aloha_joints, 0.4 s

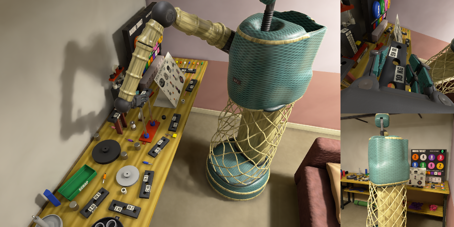R joints 125 1 5 89 -35 -95 -18, 668 -311 345, -69 -56 -45, -63 77 0, 56. Torso joints 746. Base. Camera 1043 709 1194, -35 -64 -69, -84 54 -7
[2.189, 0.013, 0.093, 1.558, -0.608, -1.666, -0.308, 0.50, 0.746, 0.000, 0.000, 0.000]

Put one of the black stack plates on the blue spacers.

[2.161, 0.009, 0.090, 1.549, -0.613, -1.657, -0.310, 0.41, 0.746, 0.000, 0.000, 0.000]
